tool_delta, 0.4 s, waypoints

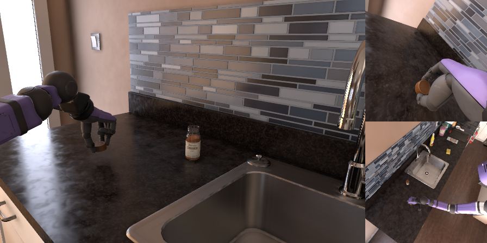R -240 298 762, 5 99 10, 39 -12 91, 32, tips 15 20 122, 23 67 123, 6 67 122, -8 28 66, -17 31 58. Camera 341, 0 28 96, 100 -2 0

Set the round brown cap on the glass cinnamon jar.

R452522457468496509485t500514497i499491498m500492498r500500497l500500499
